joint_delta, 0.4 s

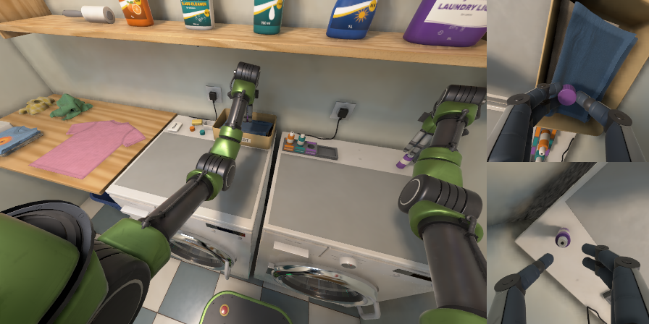R joints 19 70 44 -9 -76 -167, 799 -484 113, 0 0 -100, -84 55 0, 43, tips 0 -30 146, 12 29 147, -12 29 147. L joints -4 61 68 -11 -85 -167, 804 193 128, 6 1 -100, 98 21 6, 16, tips 0 18 145, 12 -16 146, -12 -15 146. Torso joints 427. Base. Camera 113 20 583, 66 19 -73, 27 -96 0

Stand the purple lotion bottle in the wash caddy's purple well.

R510514458500527504500t500500500i500500500m500500500 L500500500500500500485t500481493i500520491m500516493 B500500500
